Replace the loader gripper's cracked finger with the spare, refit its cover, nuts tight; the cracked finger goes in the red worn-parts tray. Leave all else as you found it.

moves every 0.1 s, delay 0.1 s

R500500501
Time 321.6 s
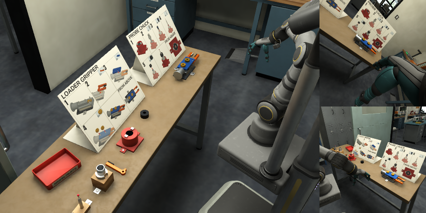C542 R621710569500600500428500570080t513490603i518589604m503590605e631651477

B504497500
B513489500
B524479500
B533470499
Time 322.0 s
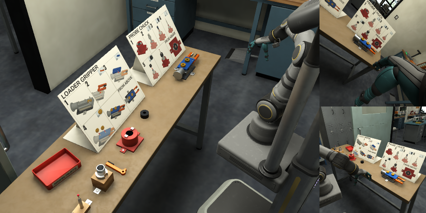C542 R621710573500600501428500570080t513490603i518589604m503590605e630651480

B539465499
R500500501 B541464500
B538467500
B530474499
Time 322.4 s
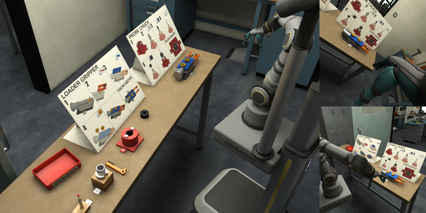C542 R619710596500600500428500570080t513490603i518589604m503590605e629651501

B519483499
hold
hold
hold
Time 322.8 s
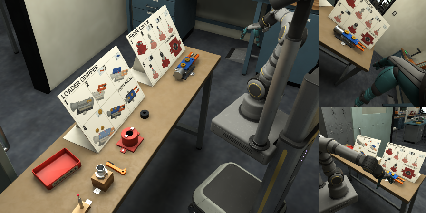C542 R619710606500600500428500570080t513490603i518589604m503590605e628651513

hold
hold
hold
R487502503t500501500i500499500m500499500
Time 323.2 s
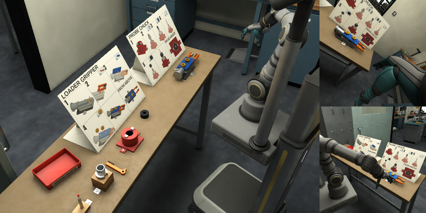C542 R619710605500600500428500570080t513490603i518589604m503590605e628651512

R472505506t500506501i500494501m500493500
R455508510500502500500t500511501i500489501m500488500
R444510512500505500500t500515501i500486501m500488500
R438511513500507500500t500513500i500488500m500488500
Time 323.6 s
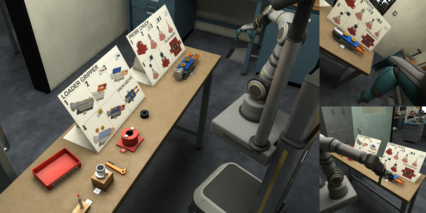C542 R609712607500600500429500571069t513498605i518580606m503581605e627650514

R435511513500508500500t500511500i500489500m500488500
R434511513500508500500i500496500m500496500
R434511514501508500500t502526496i500484498m500491499
R434512513501507501500t500501500i500499500m500499500
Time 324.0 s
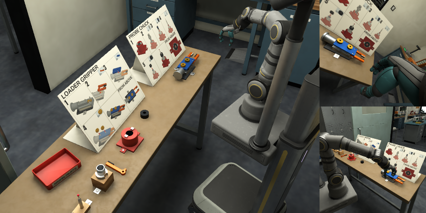C542 R586716611501600499436501577045t513511605i518568606m503570605e621649518

R434512513501508501500t501519495i500487497m500491498
R433512513500508501500t499490501i500505500m500501500
R434512514500508501500
R437515513500507500500i500508501
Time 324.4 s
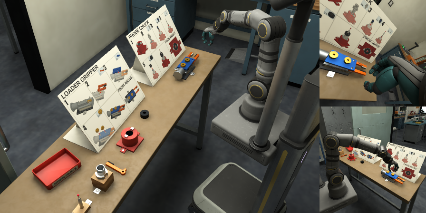C542 R563720616501600499444501583029t513521604i518561605m503564604e611650526

R442518512501507500500
R454523509501508500500
R468526507501507501500
R483525504501505501500
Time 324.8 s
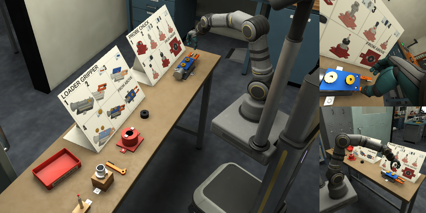C542 R544727620501600499452501588042t512512605i518566605m503567605e598653534

R493521502
R499513501
hold
hold
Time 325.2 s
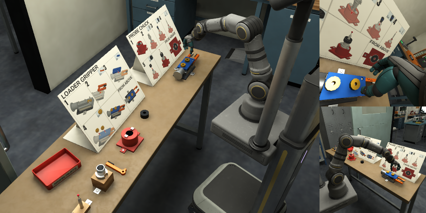C542 R541733620500600500455500589042t512512605i518566605m503567605e593656536

hold
R499508495
R497516491
R497525492
R498528496
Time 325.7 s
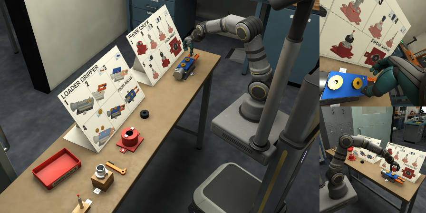C542 R541736619500600500455500589042t512512605i518566605m503567605e592656536

R500526499
R501521500t500504500i500497500m500498500
R501512500t500506500i500495500m500496500
R500506501t500506500m500496500
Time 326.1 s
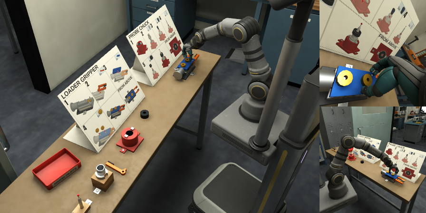C542 R541746618500600500455500589039t513514605i518565605m503566605e589658538

Rt500505500i500495500m500496500
R500500501t500504500i500496500m500496500
Rt500504500i500496500m500496500
Rt500499500i500496500m500496500
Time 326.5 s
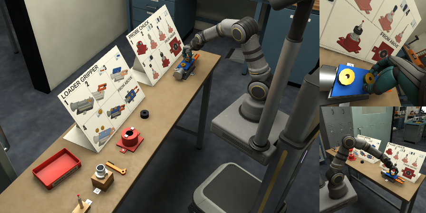C542 R540747618500600500455500589029t513519605i518560605m503561605e589658539

Rt500499500i500496500m500496500
R500500500500498500500i500501500m500496500
R500500500499490500500i500501500m500496500
R501500500499480500500m500498500
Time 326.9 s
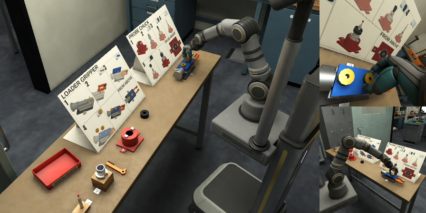C542 R540747618500600500454500589026t513519605i518558605m503557605e589658539

R501500501500471500500t501508498i500494499
R500500500500466500500t501515496i500490497m500497498
R499499500500463500500t502521494i499485496m500494498
R499498500500462501500t501519494
